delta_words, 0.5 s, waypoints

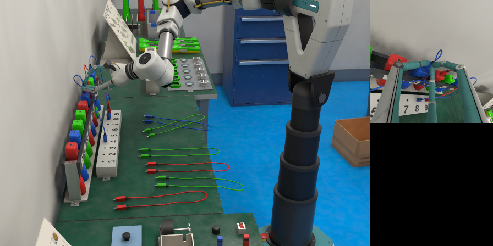R -363 656 1582, -86 40 32, 24 -23 94, 5, tips 0 -12 198, 3 6 197, -6 6 197. Base. Camera 863, 0 45 89, 100 0 0

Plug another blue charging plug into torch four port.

R right 4 down 5 near 1 tipright 1 open 25t500527489i472478483m526480485 B500500500
